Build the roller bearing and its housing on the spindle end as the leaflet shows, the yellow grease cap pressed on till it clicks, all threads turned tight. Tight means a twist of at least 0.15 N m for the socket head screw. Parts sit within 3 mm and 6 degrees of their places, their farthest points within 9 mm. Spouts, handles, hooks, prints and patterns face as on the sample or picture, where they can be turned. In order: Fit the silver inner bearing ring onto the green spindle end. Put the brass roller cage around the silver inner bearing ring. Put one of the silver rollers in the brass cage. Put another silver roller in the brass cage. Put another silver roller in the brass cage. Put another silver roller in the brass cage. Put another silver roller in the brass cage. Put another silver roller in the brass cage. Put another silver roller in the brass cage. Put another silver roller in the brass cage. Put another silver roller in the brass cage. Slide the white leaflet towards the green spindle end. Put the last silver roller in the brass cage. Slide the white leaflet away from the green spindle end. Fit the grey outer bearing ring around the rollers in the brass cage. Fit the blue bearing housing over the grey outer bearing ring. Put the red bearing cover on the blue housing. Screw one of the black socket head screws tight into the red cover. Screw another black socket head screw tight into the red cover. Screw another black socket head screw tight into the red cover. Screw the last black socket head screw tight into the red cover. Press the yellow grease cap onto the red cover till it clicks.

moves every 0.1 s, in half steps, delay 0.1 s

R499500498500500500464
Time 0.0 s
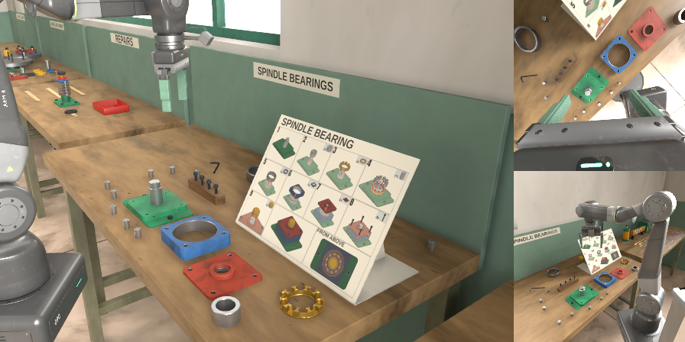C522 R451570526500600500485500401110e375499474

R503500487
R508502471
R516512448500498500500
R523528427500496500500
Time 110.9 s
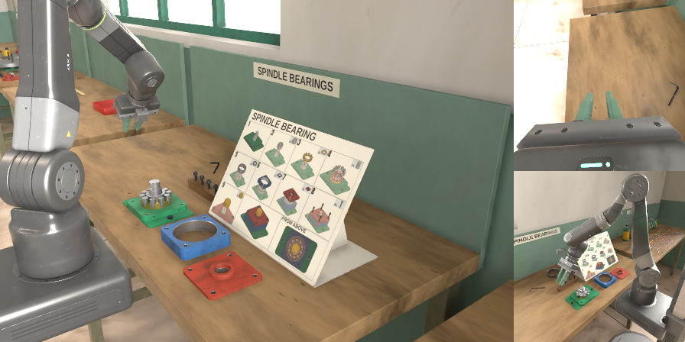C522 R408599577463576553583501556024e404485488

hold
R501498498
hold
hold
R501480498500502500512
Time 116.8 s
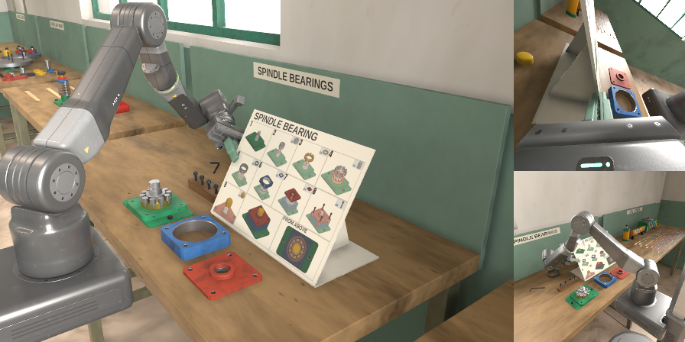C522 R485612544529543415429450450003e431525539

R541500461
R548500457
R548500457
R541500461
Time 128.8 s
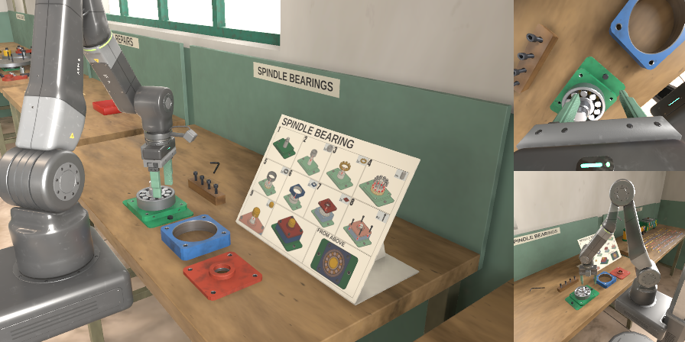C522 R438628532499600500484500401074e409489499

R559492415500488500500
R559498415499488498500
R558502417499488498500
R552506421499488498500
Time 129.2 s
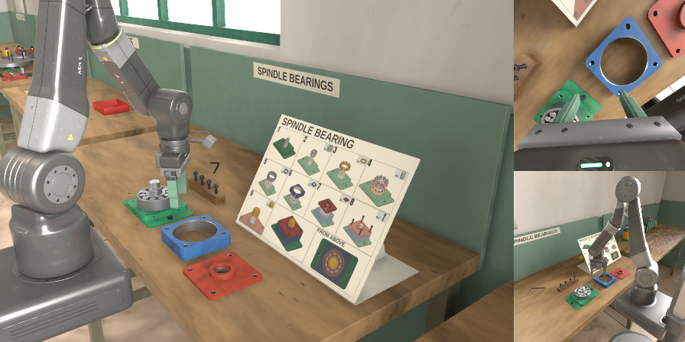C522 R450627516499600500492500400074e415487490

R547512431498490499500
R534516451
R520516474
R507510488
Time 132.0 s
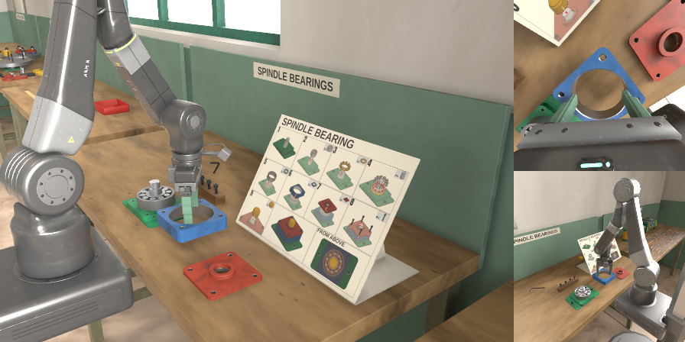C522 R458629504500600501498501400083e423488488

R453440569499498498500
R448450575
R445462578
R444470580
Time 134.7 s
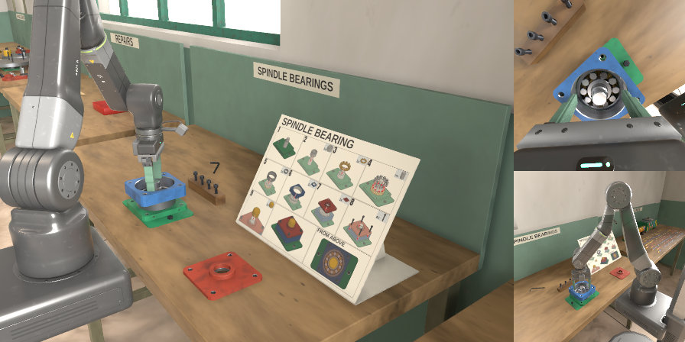C522 R429629546500600500500500400083e405491505

R500516500
R500516500
R500516500
R500512500
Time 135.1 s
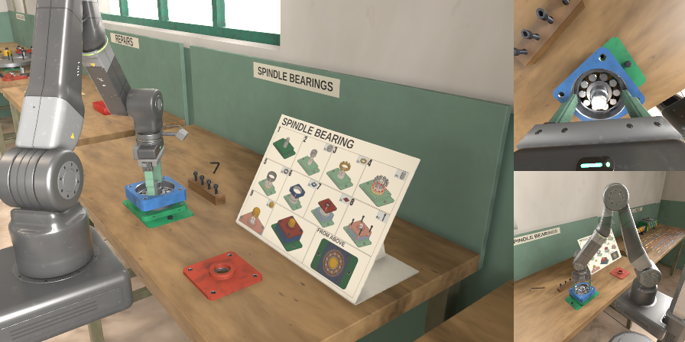C522 R429633546500600501500501400083e405493508

R500510500
R500510500500502500500
hold
hold
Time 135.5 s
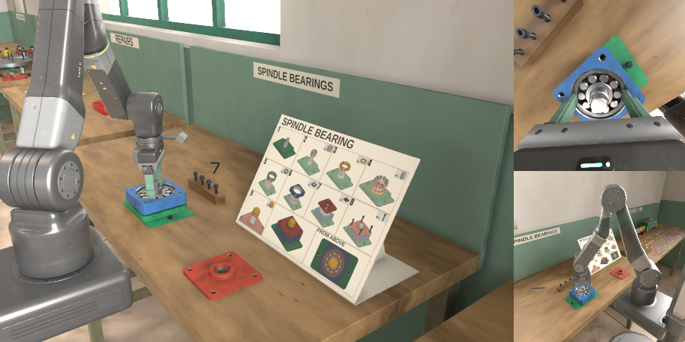C522 R429635546500600501499501400083e406494510

hold
R499500498500500500490
hold
hold
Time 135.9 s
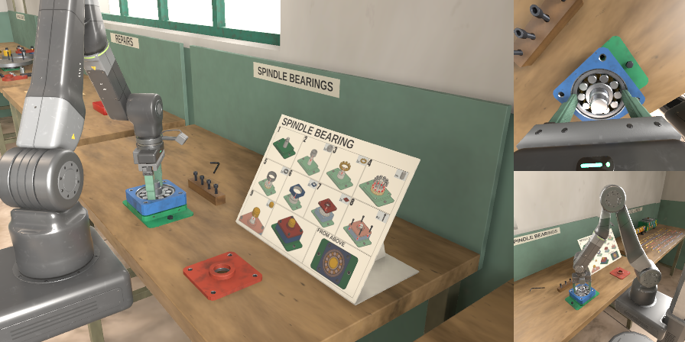C522 R429635546501600501499501400083e406494511

hold
hold
R499500498
hold
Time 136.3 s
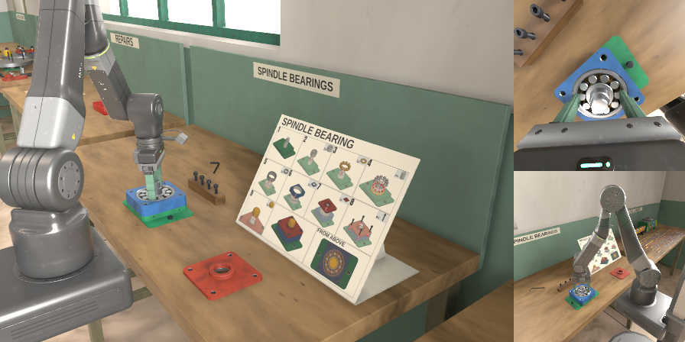C522 R429635546500600501499501400073e406494511

hold
R501480496500500500497
R502456493
R509434481500498500500
R519424465
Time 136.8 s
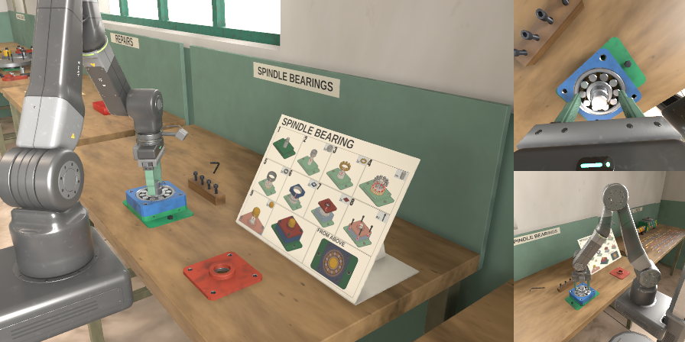C522 R429631546500600501499501400070e405492506

R532444445500498500500
R543476430500496500500
R550498419498494501500
R552508413498492501500
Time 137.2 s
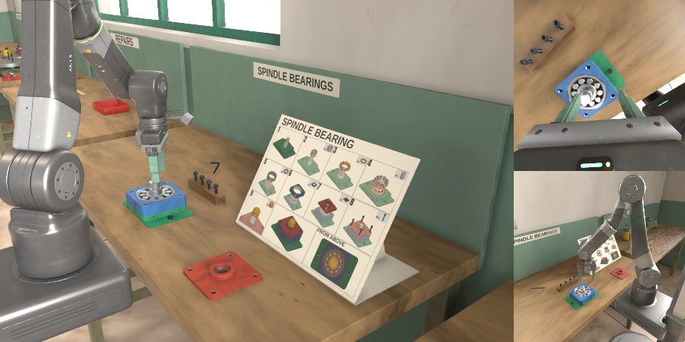C522 R435619535500600501501501400070e405485490

R555512408500492500500
R555512408499494498500
R555512408499494498500
R556512410498492499500
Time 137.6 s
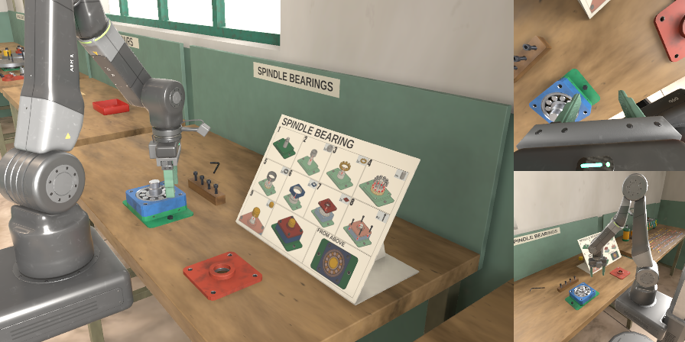C522 R447622515500600501507501400070e411484484

R556512410498492499500
R556512410499492498500
R555514408499492498500
R556516410498494499500
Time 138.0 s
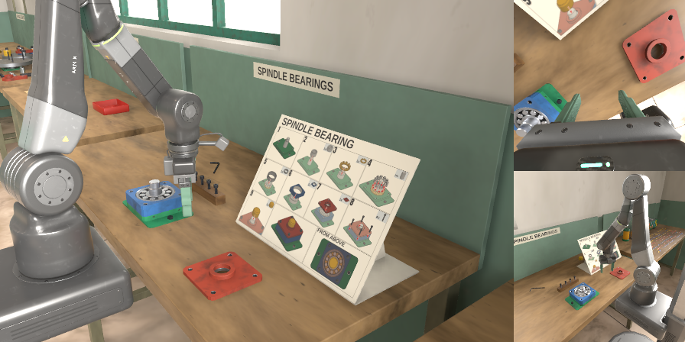C522 R458624498500600501512501401070e418484479

R556518410498494499500
R554522412498492499500
R551524417
R544524427498496501500
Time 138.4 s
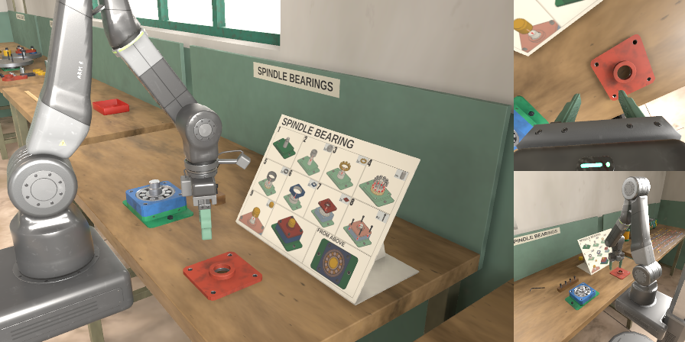C522 R472628476500600501518501402070e430487474

R531522448
R520518469
R509510487
hold
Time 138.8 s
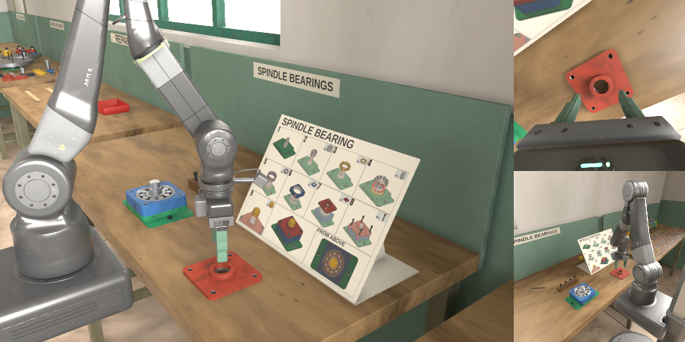C522 R479633464499600500520501402070e441491470

R498500501499500498500
hold
hold
hold
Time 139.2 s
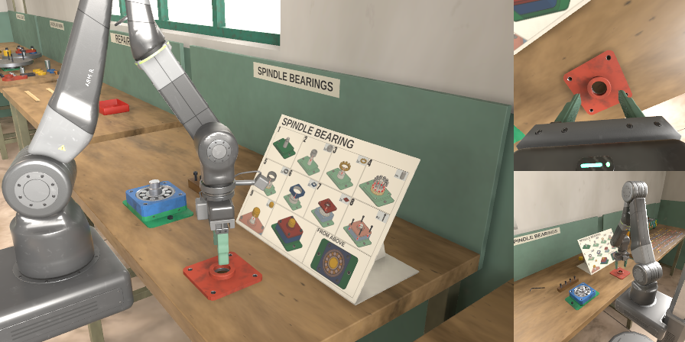C522 R479634463500600500520500402070e441491470

hold
R498498501
R497498503
hold
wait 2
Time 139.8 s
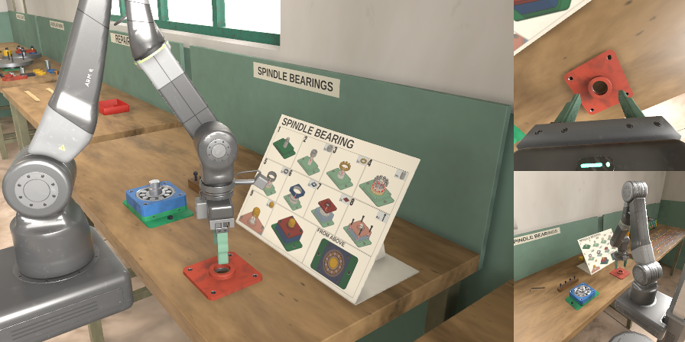C522 R479633464500600500520500402070e441491471

R499516498
R499532498
R500536500
R498534501
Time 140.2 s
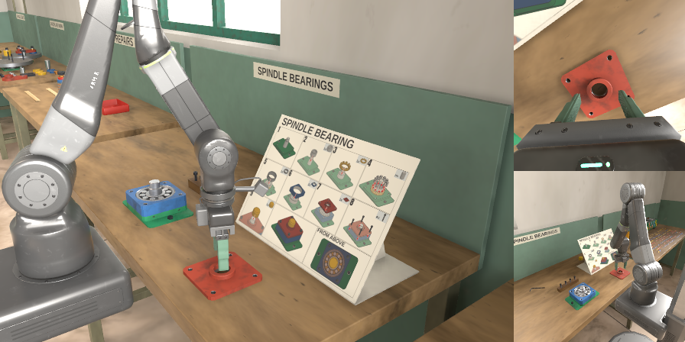C522 R479637463500600500520500402070e445493471

R498532501
R498528501
R500516500
hold
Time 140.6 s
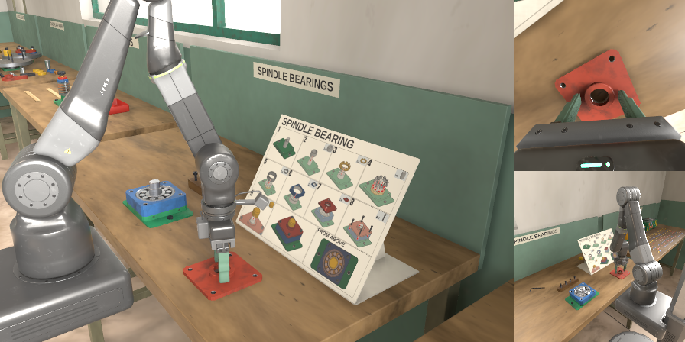C522 R479644464500600500520500402070e453498474

hold
R498500501500500500460
R498500501500500500460
R498498501500500500460
hold
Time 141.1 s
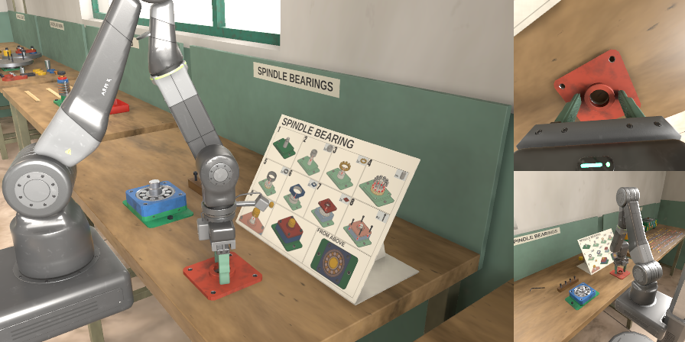C522 R479645464500600500520500402070e454498474

R498498501500500500460
R498498501500502500490
R498496501499502498490
R497484503501500498490
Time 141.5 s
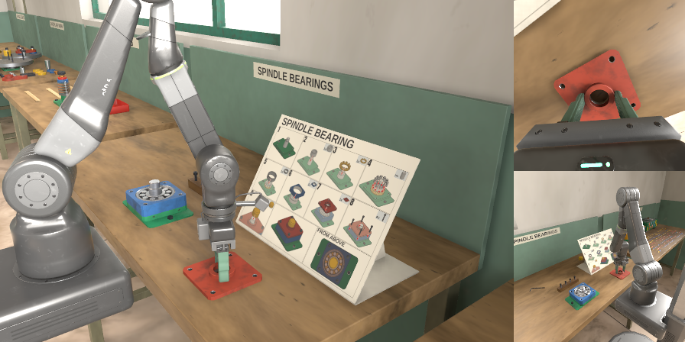C522 R479645464500600500519500402055e454498474

R493470510
R478456533500500500500
R462444556
R454446571
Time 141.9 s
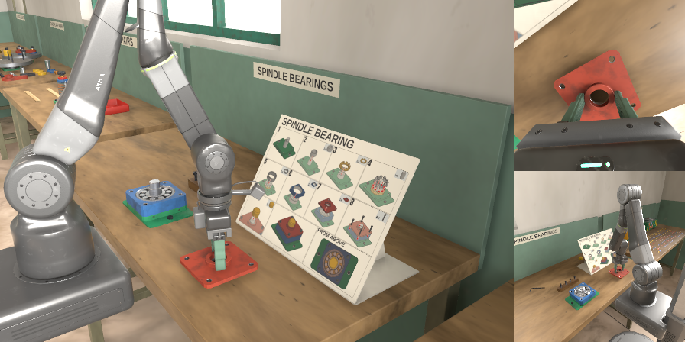C522 R478640467500600500519500402055e447494475

R449454577
R448462581
R449464583
R449466583
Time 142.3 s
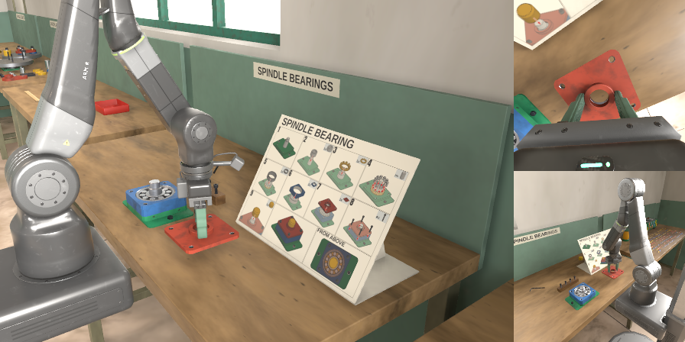C522 R466630486500600500519500402055e430488480

R446468582
R447470584500498500500
R449470583
R449470583
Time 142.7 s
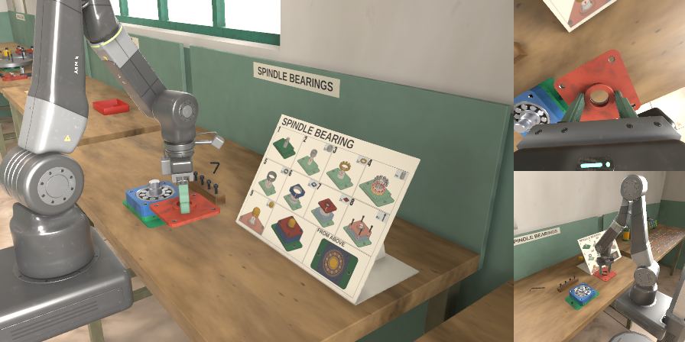C522 R454625505500600499520499402055e417485483

R449470583
R447472586
R447474586
R447478586
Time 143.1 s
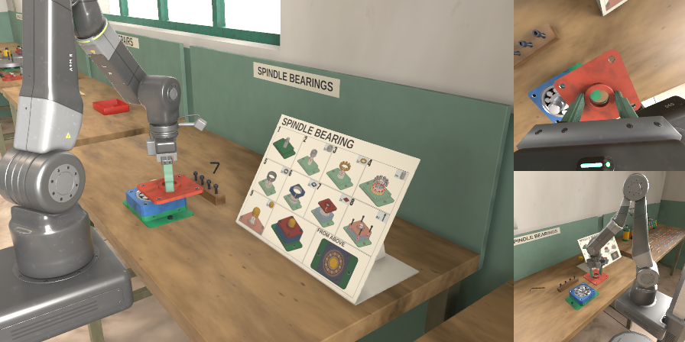C522 R444620521500600499520499402055e408484485

R449482585
R453490578
R459498568
R472506547
